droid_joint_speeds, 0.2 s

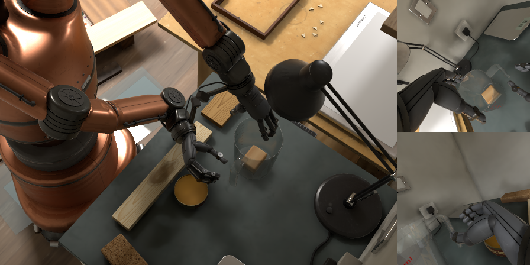R joints 0 101 37 67 9 -96 23, 651 47 997, 97 21 -15, 23 -96 14, 33, tips 13 16 104, 18 62 105, 3 62 105, -10 63 102. L joints -19 54 -28 74 1 22 2, 664 144 1094, -5 1 -100, -100 0 5, 81, tips 13 10 103, 18 -89 104, 3 -89 105, -11 -90 102. Torso joints 253. Camera 947 -447 2282, -27 37 -89, 79 61 1

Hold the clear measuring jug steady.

[-0.35, 0.34, 0.04, -1.13, 0.09, 0.43, -0.20, 0.70, 0.000, 0.000, 0.000, 0.000, 0.000, 0.000, 0.000, -0.005, 0.000, 0.000, -0.005, 0.000, -0.03, 0.00, -0.02, 0.01, 0.00, 0.00, 0.02, 0.00, 0.000, 0.000, 0.000, 0.000, 0.000, 0.000, 0.000, 0.000, 0.000, 0.000, 0.000, 0.000, 0.000]
